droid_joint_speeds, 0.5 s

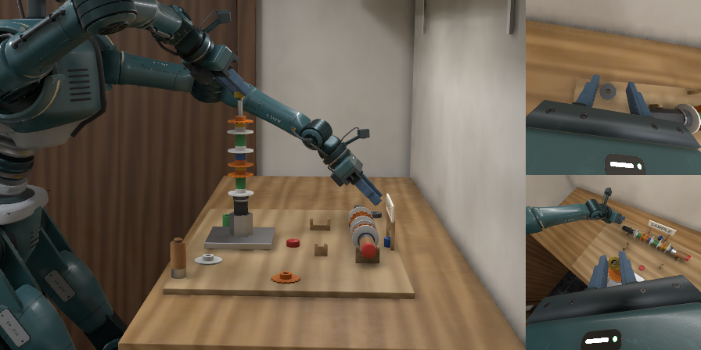R joints 118 38 -102 125 -111 46 58, 446 8 340, 55 56 -62, 72 -70 0, 21. L joints 81 22 -115 42 -95 23 28, 751 255 62, 69 -6 -72, -10 -99 -2, 49. Torso joints 359. Base. Camera 608 -1625 453, -7 98 -18, 100 7 0

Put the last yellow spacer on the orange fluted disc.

[-0.15, -0.01, -0.10, 0.06, -0.33, -0.03, 0.18, 0.67, 0.00, 0.00, 0.00, 0.00, 0.00, 0.00, 0.00, 0.56, 0.000, 0.000, 0.000, 0.000]
